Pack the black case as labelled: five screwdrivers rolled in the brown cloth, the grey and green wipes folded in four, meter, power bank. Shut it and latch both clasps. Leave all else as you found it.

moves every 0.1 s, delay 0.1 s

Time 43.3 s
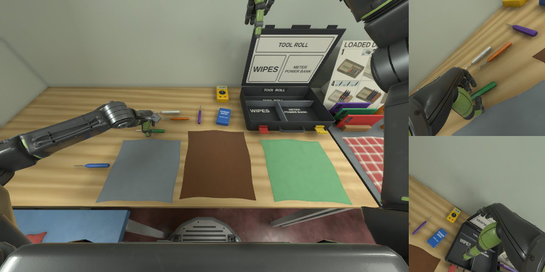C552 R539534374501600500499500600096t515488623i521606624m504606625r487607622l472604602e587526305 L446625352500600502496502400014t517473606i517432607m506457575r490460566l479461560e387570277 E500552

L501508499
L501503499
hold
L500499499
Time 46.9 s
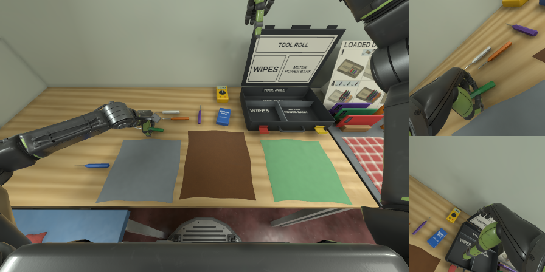C552 R539534374501600500499500600096t515488623i521606624m504606625r487607622l472604602e587526305 L446624351500600502496502400004t517470606i519444608m506457566r490459559l479459553e386570277 E500552

L501489499
L501490499
L501491499r500499499
L500494499
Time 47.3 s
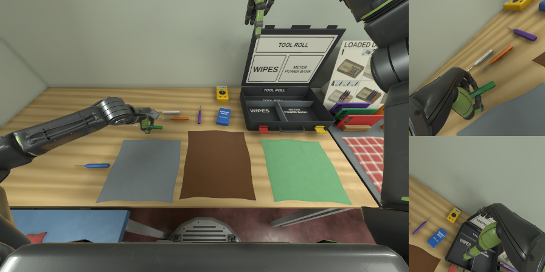C552 R539534374501600500499500600096t515488623i521606624m504606625r487607622l472604602e587526305 L446620351500600502496502400005t517470606i519444608m506456564r490459558l478458553e386568277 E500552

hold
hold
L501498500
L502498499
L505498498
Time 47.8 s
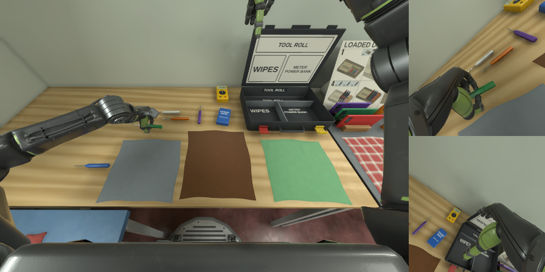C552 R539534374501600500499500600096t515488623i521606624m504606625r487607622l472604602e587526305 L446619351500600502496502400005t517470606i519444608m506456564r490458558l478458552e386568277 E500552

L510497496
L516495494
L522494493
L527494492
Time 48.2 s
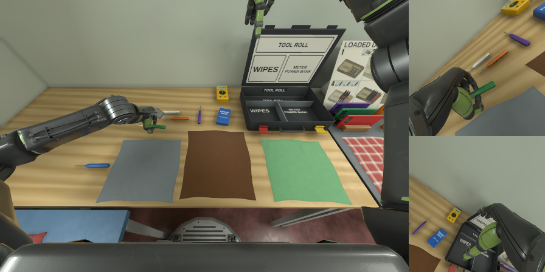C552 R539534374501600500499500600096t515488623i521606624m504606625r487607622l472604602e587526305 L451618350500600502496502400005t517470606i519444608m506456564r490458558l478458552e387569279 E500552

L531494490
L533495489500499500500
L533497489e520503520
L533499489500498500500
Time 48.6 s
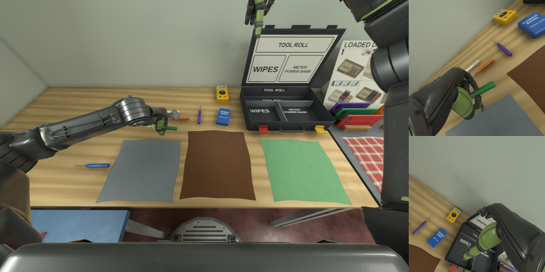C552 R539534374501600500499500600096t515488623i521606624m504606625r487607622l472604602e587526305 L465616346500600502497502400005t517470606i519444608m506456564r490458558l478458552e394571285 E500552

L533500490
L533500489500499500500
L533500489500499500500
L533500489500498500500
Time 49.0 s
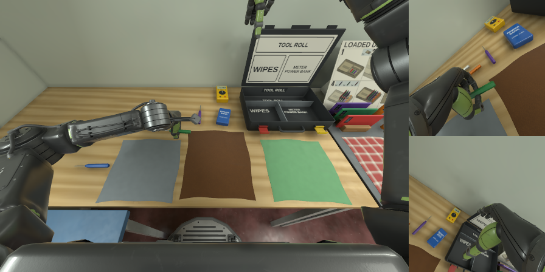C552 R539534374501600500499500600096t515488623i521606624m504606625r487607622l472604602e587526304 L479616342500600502499502400005t517470606i519444608m506456564r490458558l478458552e403573294 E500552

L532500489e530504517
L532499489500499500500e530504515
L533499490500498500500e531505514
L533500490e533504513
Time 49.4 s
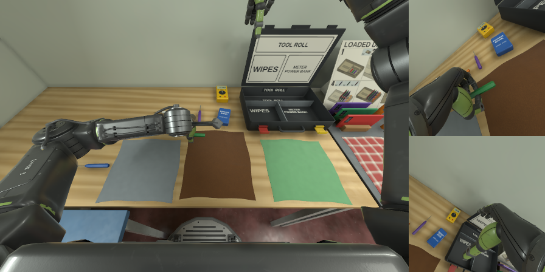C552 R539534373501600500499500600096t515488623i521606624m504606625r487607622l472604602e587526304 L494617337500600502501502400005t517470606i519444608m506456564r490458558l478458552e416576301 E500552

L532500489500499500500
L532499489500498500500
L532501489
L530506490500499500500
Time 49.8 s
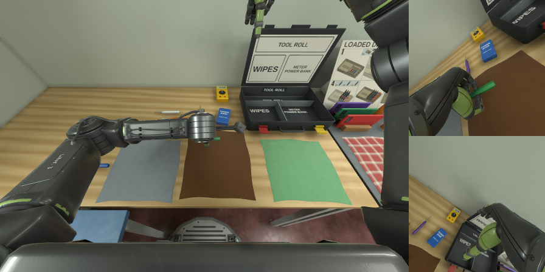C552 R539534373500600500499500600096t515488623i521606624m504606625r487607622l472604602e587526304 L508617333500600502504502400005t517470606i519444608m506456564r490458558l478458552e431578306 E500552

L526511491500499500500
L516517494
L507520497e506507498
L502517498
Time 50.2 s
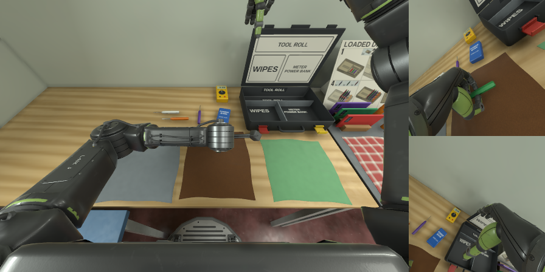C552 R539534373500600500499500600096t515488623i521606624m504606625r487607622l472604602e586526304 L517623331500600502505502400005t517470606i519444608m506456564r490458558l478458552e442582307 E500552

L500511498
L500506499
hold
hold
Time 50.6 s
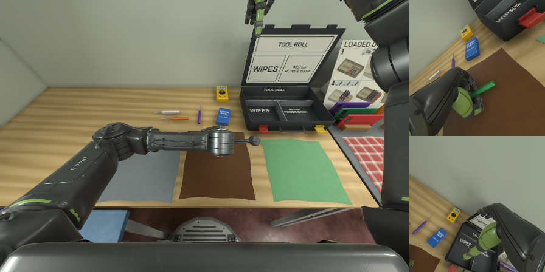C552 R539533373500600500499500600096t515488623i521606624m504606625r487607622l472604602e587525304 L518628330500600502505502400005t517470606i519444608m506456564r490458558l478458552e443584306 E500552

Lt500497499i500506498
hold
hold
L498499499t500496498i501507497
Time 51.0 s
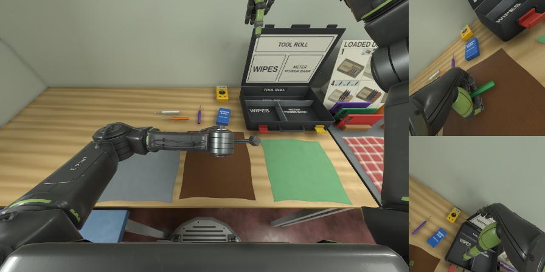C552 R539533374500600500499500600096t515488623i521606624m504606625r487607622l472604602e586526304 L518628330500600502505502400004t517469607i518444609m506456564r490458558l478458552e443584306 E500552

hold
hold
hold
Lt500498499i501506497m500500501
Lt500501499i500499498m500499503r500501502l501502502
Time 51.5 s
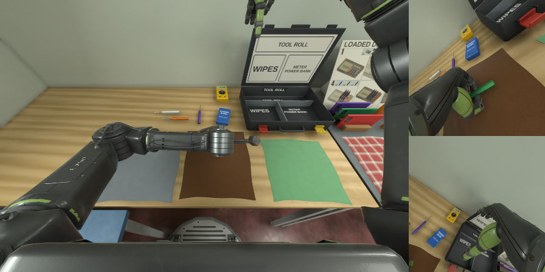C552 R539533374500600500499500600096t515488623i521606624m504606625r487607622l472604602e586526305 L518628330500600502505502400003t518468607i518443609m506456564r490458558l478458552e442584306 E500552

Lt500504499i499492499m500500504r500502507l501503504
Lt500505500i499490499m500501508r500501505l500501504
L499499500t500505500i499490499l500500503
Li499495500r500500502l500500503
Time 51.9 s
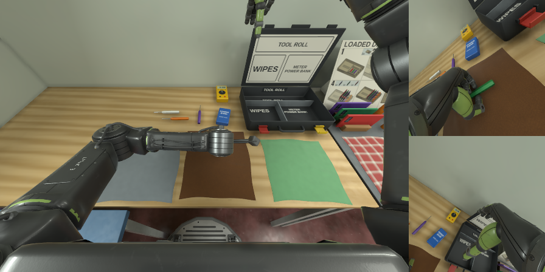C552 R539534374500600500499500600096t515488623i521606624m504606625r487607622l472604602e586526304 L518628330500600502505502400011t518472607i517435608m506456571r490460563l479461556e442584306 E500552

Lm500500502r500500502
Lt500500499r500500502
Li500501500r500500502l500500501
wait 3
L499494499
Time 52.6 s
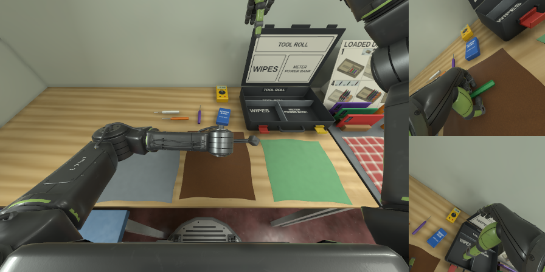C552 R539533374500600500499500600096t515488623i521606624m504606625r487607622l472604602e586525304 L518628331500600502505502400015t518474606i517432608m506457574r490460566l478461559e442584306 E500552

L499487499
L499480499
L497477501
L488479509
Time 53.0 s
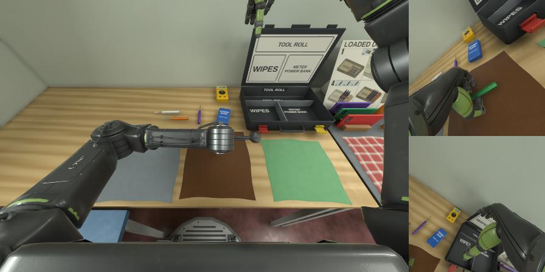C552 R539533374500600500499500600096t515488623i521606624m504606625r487607622l472604602e587525304 L518623331500600502505502400015t518474606i517433608m506457574r490460566l478461559e442582307 E500552

L477483519
L470490525e471488499
L467495528e467490496
L465497529e468492494
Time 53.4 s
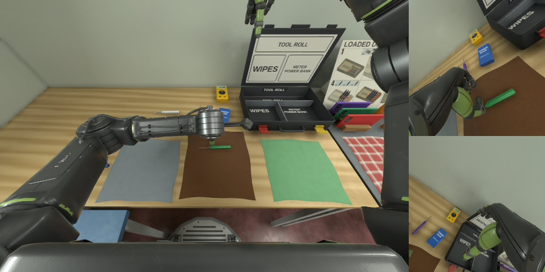C552 R539534374500600500499500600096t515488623i521606624m504606625r487607622l472604602e586526304 L509616338500600502505502400015t518474606i517433608m506457574r490460566l478461559e434577307 E500552

L466497529501501500500
L466496529
L466496529
L466497529500501500500
